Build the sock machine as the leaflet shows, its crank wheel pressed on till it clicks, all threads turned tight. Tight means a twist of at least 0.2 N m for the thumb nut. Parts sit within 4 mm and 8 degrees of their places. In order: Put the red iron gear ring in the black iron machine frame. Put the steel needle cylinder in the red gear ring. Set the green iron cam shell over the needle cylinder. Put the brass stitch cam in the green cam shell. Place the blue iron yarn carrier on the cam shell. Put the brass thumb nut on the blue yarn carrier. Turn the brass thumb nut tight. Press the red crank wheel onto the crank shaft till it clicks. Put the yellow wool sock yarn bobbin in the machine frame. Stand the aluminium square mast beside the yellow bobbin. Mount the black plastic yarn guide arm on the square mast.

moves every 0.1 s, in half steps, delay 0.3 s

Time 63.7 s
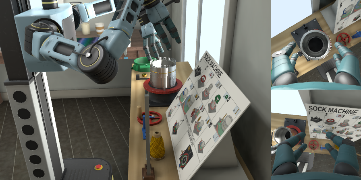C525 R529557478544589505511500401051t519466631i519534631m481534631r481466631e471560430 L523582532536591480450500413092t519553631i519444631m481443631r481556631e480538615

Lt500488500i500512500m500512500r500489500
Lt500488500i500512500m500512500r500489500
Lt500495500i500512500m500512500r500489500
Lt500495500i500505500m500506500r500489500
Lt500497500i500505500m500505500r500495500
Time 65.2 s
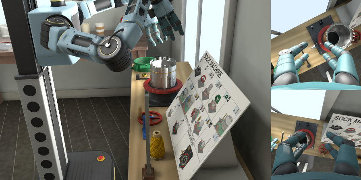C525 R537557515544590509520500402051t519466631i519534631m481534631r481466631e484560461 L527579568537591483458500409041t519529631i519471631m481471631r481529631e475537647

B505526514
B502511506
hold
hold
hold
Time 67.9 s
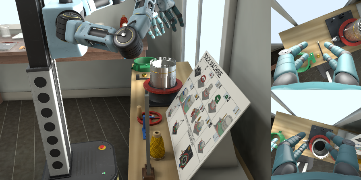C525 R540557541543589512527500404051t519466631i519534631m481534631r481466631e491560485 L527579594538591486465500407041t519529631i519471631m481471631r481529631e471537669

R489576613508512518500e520466533 L445532518482424508500
R488584622509514520500e524466547 L445534518480420511500
R489588624511516521500e528486564 L444534517480420511500
R489588624512516523500 L444532517480418511500
R489588626511516521500 L444534517482418510500
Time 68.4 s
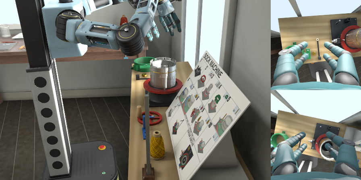C525 R539568556535593513521505402051t519466631i519534631m481534631r481466631e494556490 L519583596539592492501491400041t519529631i519471631m481471631r481529631e470538671

R490588626511514521500 L447534518482418508500
R488588627511514521500 L448534520482418508500
R488590627511514521500 L451534523481418506500
R488590627511514521500 L452534527483418506500
R490590626511514521500 L455534530482418504500
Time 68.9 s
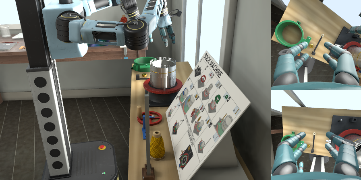C525 R537587582521596516508514401051t519466631i519534631m481534631r481466631e499559508 L508591600535594501557480420041t519529631i519471631m481471631r481529631e469540673

R489588624511516521500 L458534531484418503500e491514518
R489588624511516520500 L462534532485418501500e491516518
R489584618511516520500 L465534535485418501500e489514516
R490574602510512516500 L467536539487416498500
R491558579508510512500 L470534542489416497500
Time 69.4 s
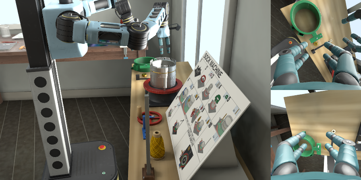C525 R535605608507597521495521402051t519466631i519534631m481534631r481466631e498565531 L499598606529595508591474469041t519529631i519471631m481471631r481529631e467544676

R493536549506506506500 L472534543491416497500
L475534544491418497500
R497504505 L477534546492418494500
R497500499 L480534549492416494500
L481534551494416494500
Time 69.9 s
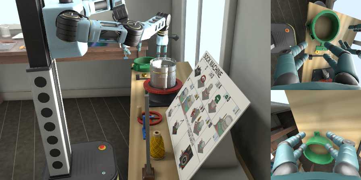C525 R534618626499597526485525404051t519466631i519534631m481534631r481466631e491566549 L492606615524596515592473528041t519529631i519471631m481471631r481529631e464548681

L482534553494416494500
L482532553494416494500e469516527
L483532550494418494500
L484530546494426494500
L486526539496436495500
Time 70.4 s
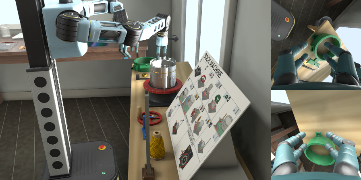C525 R534619627499596526485526405051t519466631i519534631m481534631r481466631e491567548 L488613626517596522558472576041t519529631i519471631m481471631r481529631e458553687

L489516525497458497500
L494506513499478498500
hold
hold
hold
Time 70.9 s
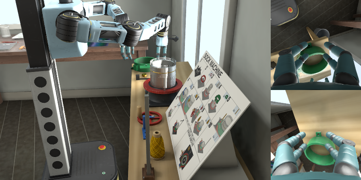C525 R534619627499596526485526405051t519466631i519534631m481534631r481466631e491567548 L485619634509597524517474595041t519529631i519471631m481471631r481529631e452556691

hold
L499500496
L500500494
hold
hold
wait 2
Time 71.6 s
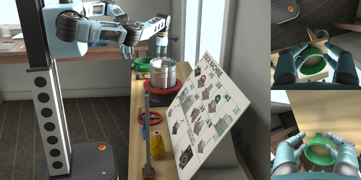C525 R534619627499596526485526405051t519466631i519534631m481534631r481466631e491567548 L485619634509596525515474595041t519529631i519471631m481471631r481529631e453556690

R497518492500502500500 L503518497500502500500
R496540487500504500500 L507540496499504498500
R494554487 L509554495
R492554490 L507554496
R489538497 L509536495
R485522499 L509520495
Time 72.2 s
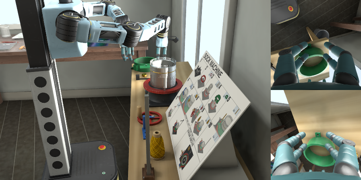C525 R534622626499596526484526405051t519466631i519534631m481534631r481466631e491569547 L486623634510597524516474595041t519529631i519471631m481471631r481529631e454558690

R481506500 L513506496
R481500500 L515500495
R481500500 L517498494
R478500503 L519498494
R478500503 L517498494
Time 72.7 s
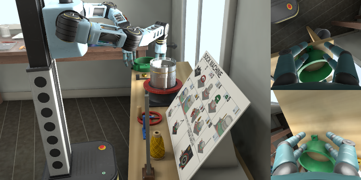C525 R531629626500597526483526405051t519466631i519534631m481534631r481466631e491572546 L488629633510596524517474595041t519529631i519471631m481471631r481529631e455560688

Lr500498500
Rr500503500 Lm500499501r500497500
Rm500497500r500504500 Lr500496500
hold
Rr500505500 Lr500495500
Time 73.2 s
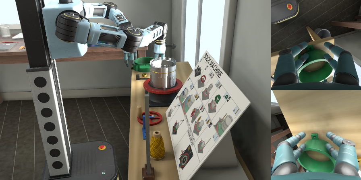C525 R531629625501597526483525405051t519466631i519534631m481536631r481463631e491573545 L489629633509597524517474595041t519529631i519471631m481471631r481531631e456561688

R481492506m500496500r500506500 L515490495
R481480506 L514478497r500494499
R481458506m500495500r500507499 L513456496e506476498
R480432504m500493500 L513430496
R480412490503506503500m500491500 L515412487501506496500
R482406466501514504500e519484456 L518404473501514496500m500503499r500496499
R485410436501524504500m500489499r500506499 L525408456501524496500m500504499
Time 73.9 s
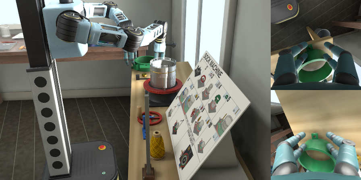C525 R531624625501597526483526405051t519466631i519534631m481539632r481465631e492571544 L490624633508597524517475595041t519529631i519471631m481468632r481529631e455558688

R487418410501534504500m500488499 L531418441499532496500m500505499
R487426393501540504500m500487498 L536426431499540496500m500505499
R485432387501542504500m500486498 L537430427499542496500m500505499
R483434387501542504500m500485498 L538430424499544496500m500506499
R481434388501542504500m500485498 L539432421499542496500
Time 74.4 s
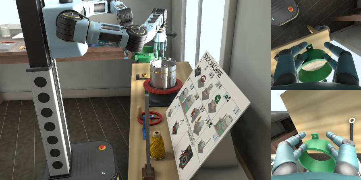C525 R532607611506596526467526409051t519466631i519534631m481539632r481465631e498569528 L492608626512597523533474591041t519529631i519471631m481468632r481529631e460551684

R480434391501542504500m500484498 L540432419499544496500
R481434393502544506500m500483497r500507499 L542432418497544497500m500506498
R480434395502544506500m500483497r500508500 L542432416497544497500m500507498r500494499
R478434398501544504500m500482497 L543432416497544497500
R478438398501542504500m500482497e480472420 L542436412496544495500
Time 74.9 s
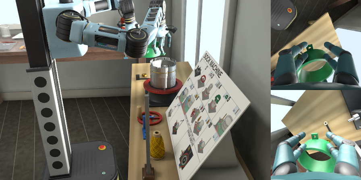C525 R532595586514596523441527423051t519466631i519534631m481538631r481465631e498567506 L499595612518596519559474576041t519529631i519471631m481469631r481530631e469545674

R477444400503542503500m500482497r500509499e476468422 L544442411496544495500m500507499
R478452402503544503500m500481497r500510499e469472422 L543452408495544497500r500492499
R476460405503544503500e463470422 L545460407495546497500
R477470406503544503500m500480496r500511498e457468424 L546470404495546497500
R478480408503544503500 L545480403495546497500r500491499
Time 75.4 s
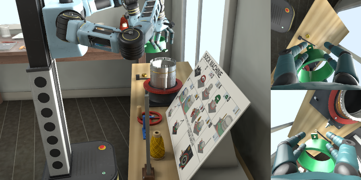C525 R530583561520596518421527445051t519466631i519534631m481537631r481463632e492562487 L507583596523596512579474555041t519529631i519471631m481470631r481531631e475540662

R478488410503544501500r500512498 L544488399495544497500
R480492414503544501500m500479496r500513498 L543492397495546497500m500508498r500490499
R478496417503544501500 L543496395495546497500
R479498418503544501500r500514498 L542498393495546497500
R480498420503544501500m500478496 L542500391495546497500
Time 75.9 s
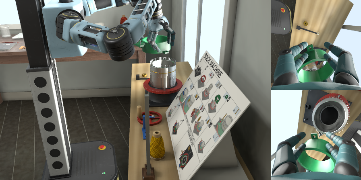C525 R528580538524596511408527472051t519466631i519534631m481536631r481463631e481557471 L517580579525597505593475528041t519529631i519471631m481470631r481531631e479538648

R480498422503544501500r500515498 L538500388495546497500m500509498r500490499
R482498428504544501500 L536498389493544498500r500490498
R485498436504540499500m500477496r500516498 L532498394493542498500m500510498
R489498455504532499500m500477495r500516497 L521498413493534498500r500490498
R494496481r500517497 L507498441m500511498r500490498
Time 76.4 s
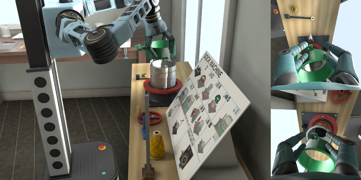C525 R525581518526597503403526502051t519466631i519534631m481536631r481463631e467555459 L527581560525597497597475498041t519529631i519471631m481469631r481530632e481539631

R497494503m500477495 L496496463
Rm500476495r500518497
Lm500512498
Rr500519497
R498496518 L487498481m500512497r500489498
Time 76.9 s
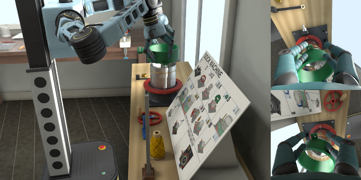C525 R523581509526597499405526515051t519466631i519534631m481536631r481463631e461553456 L531581551525597493595474485041t519529631i519471631m481469631r481530631e480539621

R498506518503500501500m500475495r500520497 L485508480495502504500m500513497
R498518518502500506500m500475494r500520496 L485522480494500506500
R499526517r500521496 L485530480
R499532517m500475494 L487534479r500489497
R500538519r500522496 L487538481m500514497
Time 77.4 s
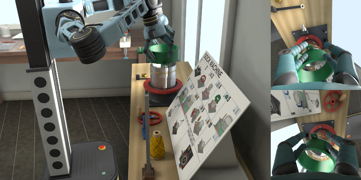C525 R523583509525597499404525515051t519466631i519534631m481535631r481463631e461553456 L531582551524597492596475485041t519529631i519471631m481469631r481530631e480540621

R498546520m500474494 L487546481496502501500
R498556520r500523496 L487556481
R500564519 L487564481m500514497
R500568519r500524495 L487566481r500488498
R498562520m500473494 L487562481m500515497
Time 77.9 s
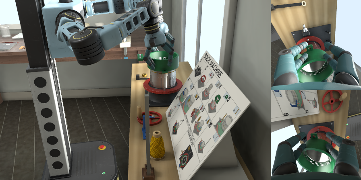C525 R523592509523597498404523515051t519466631i519534631m481535631r481463631e460554455 L531592551523597493596476485041t519529631i519471631m481470631r481530631e480545622

R498542520m500473493r500524495 L487542481
Rr500525495
Lr500487497
Rm500472493 Lm500515496
Rr500526494
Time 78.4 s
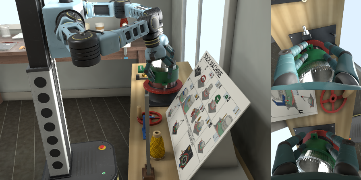C525 R523604509523597498404523515051t519466631i519534631m481535631r481464631e458556454 L531604551523597493596476485041t519529631i519471631m481470631r481530631e481550622

Lm500516496
R501496521506498500500r500527494 L487494481496500501500
R503500520509496501500 L486496484497498505500r500486497
R503502520 L486496484499498504500
R501504521507496502500m500471492r500528494 L485500482
R500502519 L487502481
R498502520r500528493 L487502481496500501500
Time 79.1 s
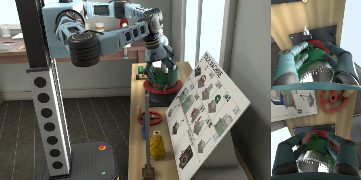C525 R523605509522598500404522515051t519466631i519534631m481535631r481464631e457556454 L531604551521597494596478486041t519529631i519471631m481470631r481530631e481550621

R499502522m500470492 L487502481m500517496
R499504522r500529493 L487504481
R501504521 L487504481r500485497
R500506519 L487506481
R501506521r500530493 L490508482
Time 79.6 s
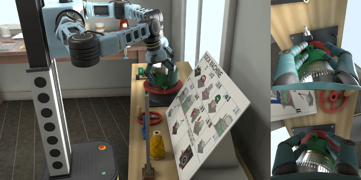C525 R523607509521598501403521514051t519466631i519534631m481535631r481464631e458556454 L530606551521598495597479486041t519529631i519471631m481470631r481530631e481551620

R499508522m500469491 L490512482m500517496
R499494503500500500500r500530492 L499498503500500500500m500517496
Rr500531492 Lr500484496
hold
hold
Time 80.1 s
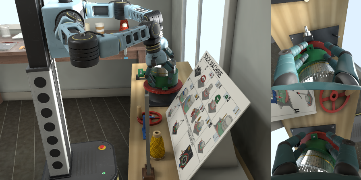C525 R523609509521598501403521515051t519466631i519534631m481534631r481465631e457556454 L530607551521598494597479486041t519529631i519471631m481471631r481530631e481551621

Rm500487495r500511496 Lm500513497r500490498
Rm500491497r500506498 Lr500492498
Rm500495499r500502499 Lm500512497r500493498
Rm500498500r500499500 Lm500511498r500494499
Rm500500501r500496501 Lm500510498r500495499
R499490511m500503501r500493502 L494488494m500509498r500496499
R499482511m500506501r500490502 L494480494m500508498r500497499
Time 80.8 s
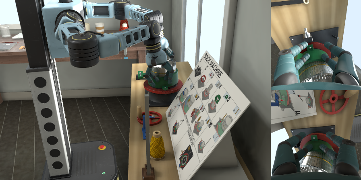C525 R523608507521598500403521514051t519466631i519534631m481518628r481482628e457556454 L531607552521598496597479486041t519529631i519471631m481475631r481524631e481551621

R499474511m500509502r500489502 L494472494r500498499
R497470511m500509501r500489501 L494468494m500507498r500499499
R497474511m500509501r500491501 L492474494m500505498r500500499
Rm500507500 L494482494m500503499r500502500
R499492503r500497500 Lm500498500r500505501
Rr500499500 Lm500493502
